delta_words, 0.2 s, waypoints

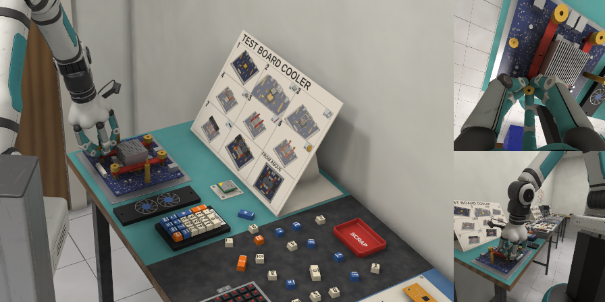R -266 1032 1537, 20 98 4, -2 4 -100, 15, tips 0 -16 146, 15 -5 147, 9 12 146, -8 12 146, -15 -6 146. Base. Camera 1085, 2 56 83, 100 -4 0

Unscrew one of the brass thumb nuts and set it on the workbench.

R right 2 up 20 away 2 cw 1 close 14t500512493i481503488m492489492r507485491l517507489 B500500500
